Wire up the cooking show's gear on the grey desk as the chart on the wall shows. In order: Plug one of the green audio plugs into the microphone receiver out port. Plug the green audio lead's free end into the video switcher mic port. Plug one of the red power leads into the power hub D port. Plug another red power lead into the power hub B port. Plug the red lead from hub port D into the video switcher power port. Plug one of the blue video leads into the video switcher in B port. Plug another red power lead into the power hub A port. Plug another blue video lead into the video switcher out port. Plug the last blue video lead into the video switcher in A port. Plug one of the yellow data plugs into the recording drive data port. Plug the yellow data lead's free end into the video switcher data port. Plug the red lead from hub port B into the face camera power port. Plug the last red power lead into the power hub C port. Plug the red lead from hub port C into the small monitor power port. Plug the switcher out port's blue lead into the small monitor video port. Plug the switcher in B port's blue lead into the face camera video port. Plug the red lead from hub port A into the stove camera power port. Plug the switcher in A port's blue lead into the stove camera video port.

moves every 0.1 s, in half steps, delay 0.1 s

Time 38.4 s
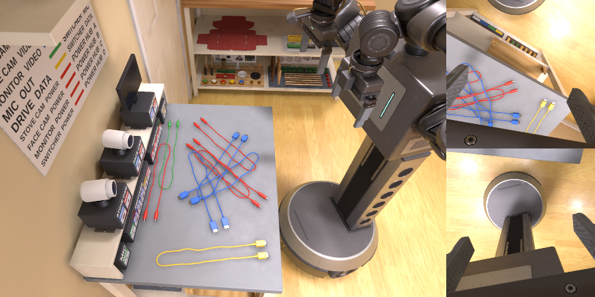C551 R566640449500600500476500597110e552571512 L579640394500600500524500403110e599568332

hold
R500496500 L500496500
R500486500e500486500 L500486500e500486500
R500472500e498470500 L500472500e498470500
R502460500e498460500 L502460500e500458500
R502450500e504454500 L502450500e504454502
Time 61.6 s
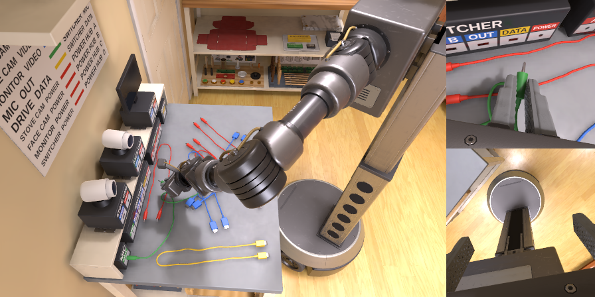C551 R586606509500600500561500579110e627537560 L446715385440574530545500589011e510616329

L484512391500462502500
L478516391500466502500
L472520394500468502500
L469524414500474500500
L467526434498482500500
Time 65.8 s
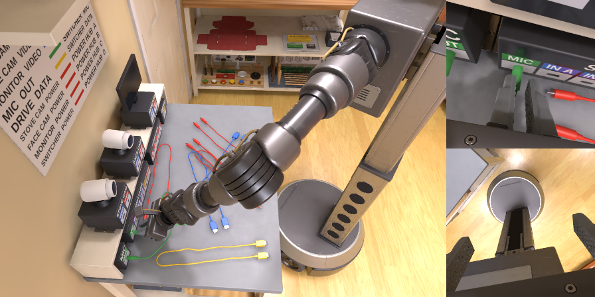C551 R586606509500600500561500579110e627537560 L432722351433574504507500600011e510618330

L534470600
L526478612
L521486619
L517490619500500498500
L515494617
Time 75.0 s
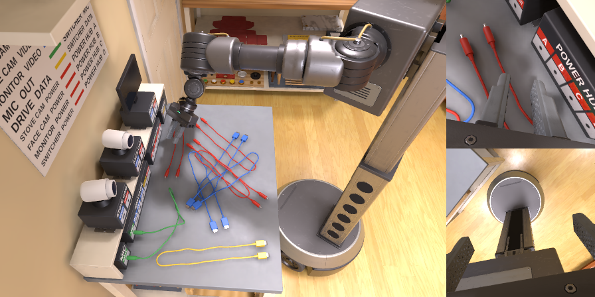C551 R586606509500600500561500579110e626537561 L448714431457576451424500565024e482617426

L494530426498468500500
L496530452498480500500
L498526474500492500500
L499514490500498500500
hold
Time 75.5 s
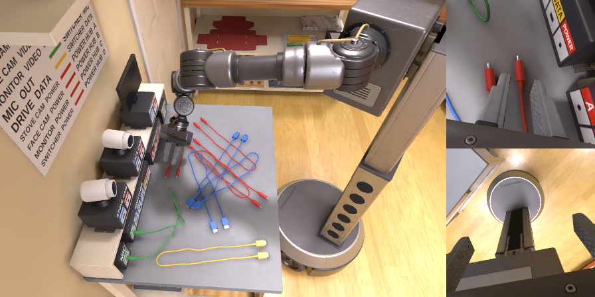C551 R586606509500600500561500579110e626537561 L447722413471575441410500544024e481624418

hold
hold
L495512490500498500500
L491526481
L491526481500498500500
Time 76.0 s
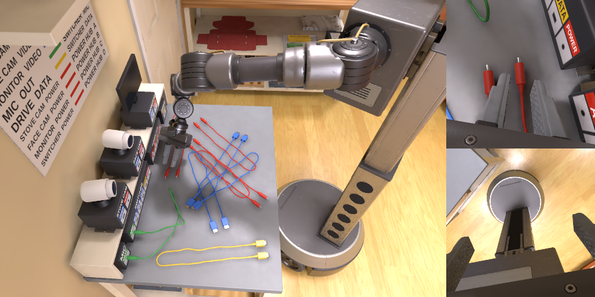C551 R587606509500600500561500579110e626537561 L446724412472575441410500543024e482625418

L493520484
L495516486
L497512488
L495508492
L498506496
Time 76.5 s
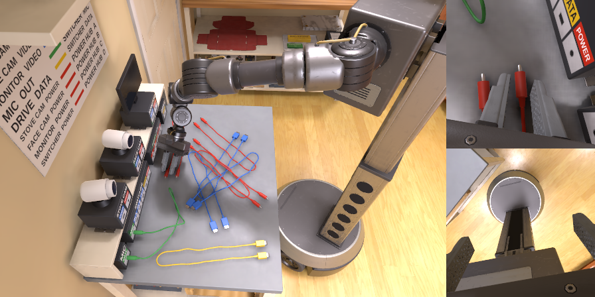C551 R586606509500600500561500579110e626537561 L444729408472575441410500543024e482630417

L500504498
L500502498
hold
L500500498500500500476
hold
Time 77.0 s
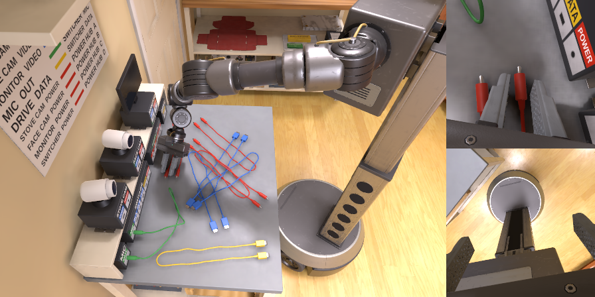C551 R586606509500600500561500579110e626537561 L444730407472575441410500543024e482630416

hold
hold
hold
hold
L502480504
L503462512500502500500
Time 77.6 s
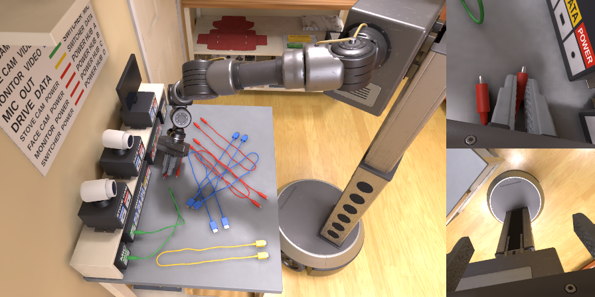C551 R586606509500600500561500579110e626537561 L444729407472575441410500543010e482630416

L506450530500516500500
L512448547500534500500
L515456565498546500500
L516468577498554500500
L512480581498560500500e502472526
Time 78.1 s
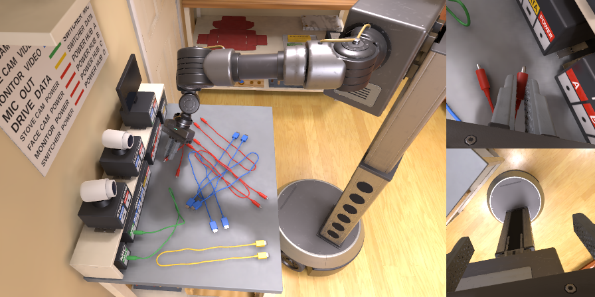C551 R586606509500600500561500579110e626537561 L447717419456575450425500566010e480620415

L510492581500562502500e502476522
L508500580500562502500e501488510
L506506580500562502500e499508488
L500516582500560500500e495526466
L492524581500558500500e496538450
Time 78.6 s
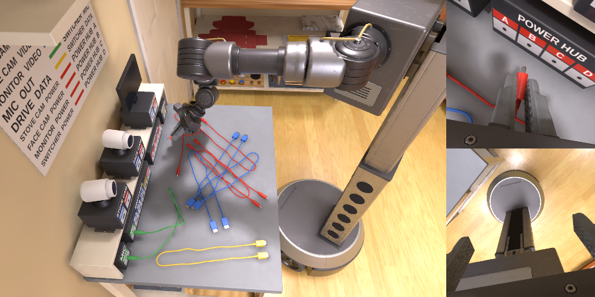C551 R587606509500600500561500579110e626537561 L449716442435574482473501596010e480616419

L479532570502550502500e498538448
L470534552502538502500e499530456
L468530532502522502500e502530468
L473520516e503524484
L484512503
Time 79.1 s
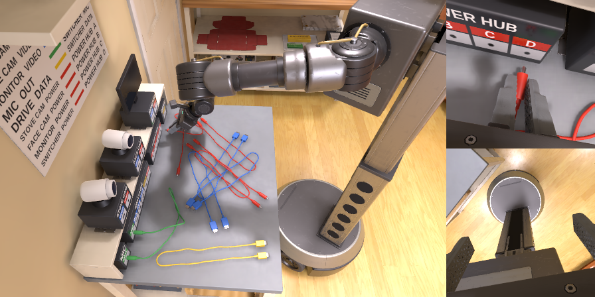C551 R586606509500600500561500579110e626537561 L443724457432573505507500600010e480625409

hold
L500500498
hold
hold
L492500501
L486500501500498498500
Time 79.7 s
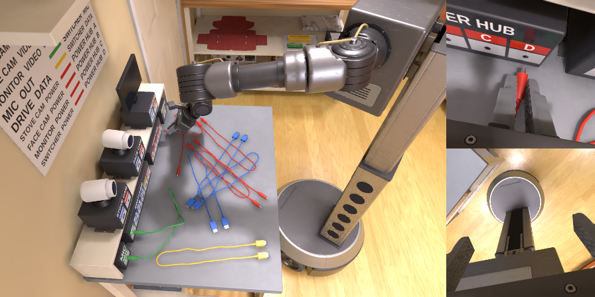C551 R586606509500600500561500579110e626537561 L441725457432573505507500600010e480627408

L486498501
L486498501
L486500501
L486500501
L482500501
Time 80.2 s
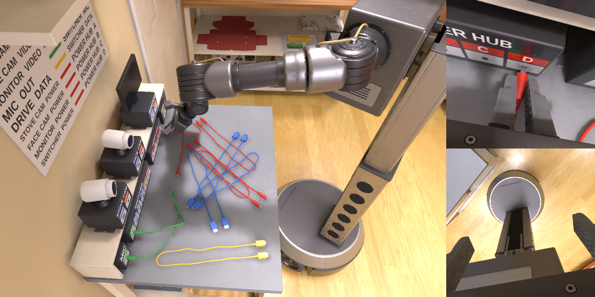C551 R586606509500600500561500579110e626537561 L438725457433574505507500600010e480626409

L478500502e502508496
L474500502e501510492
L470500502e502510494
hold
hold
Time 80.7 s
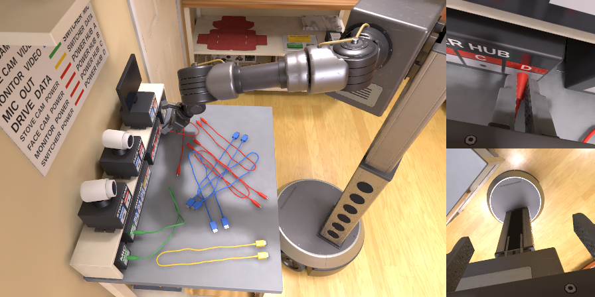C551 R587606509499600500561500579110e626537561 L436725457434575504507500600010e481628407

L488500501
L496500500
L500500500
L502500500
L502500500500500502500
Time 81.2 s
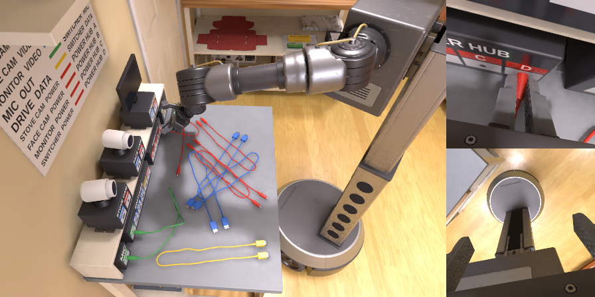C551 R586606509500600500561500579110e626537561 L436725457433574504507500600010e480628407

hold
hold
hold
hold
L502500500500500500510
L502500500500500500508
